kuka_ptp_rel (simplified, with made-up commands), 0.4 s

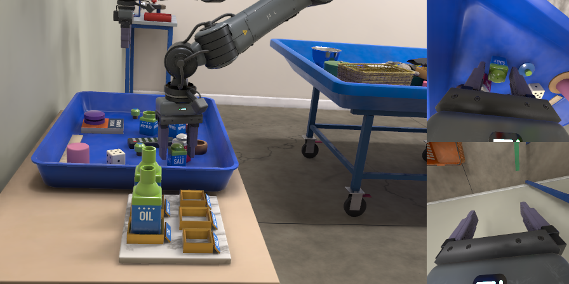R joints -1 -1 39 93 -15 -92 -24, 350 -469 167, 0 0 -100, 0 100 0, 94. L joints -32 -1 23 97 -27 -64 -70, 175 359 54, 0 0 -100, 97 26 0, 54. Torso joints 713. Base. Camera 220 1375 441, -12 -94 -33, -99 10 8

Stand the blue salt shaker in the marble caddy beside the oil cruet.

L: PTP_REL {A1 0.22, A2 0.38, A3 -0.49, A4 -0.82, A5 0.55, A6 0.44, A7 -0.07}
L: GRIP(0.4)
